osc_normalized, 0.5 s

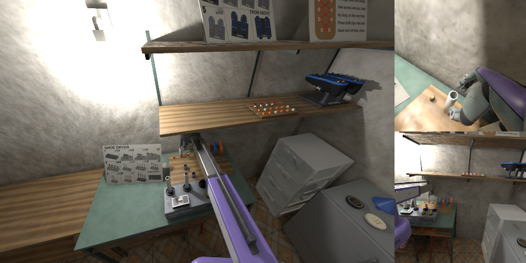R 863 331 130, -13 31 -94, 93 37 -1, 45, tips 15 18 122, 24 78 123, 7 77 123, -9 31 79, -18 32 70. Base. Camera 44 175 922, 80 2 -60, 3 -100 0

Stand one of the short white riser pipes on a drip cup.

[0.005, 0.029, -0.075, 0.003, 0.000, -0.009, 0.09, 0.000, 0.013, 0.001, 0.000, -0.012, 0.000, 0.000, -0.009, 0.000, 0.000, 0.000, 0.000, 0.000, 0.000, 0.000, 0.000, 0.000, 0.000]
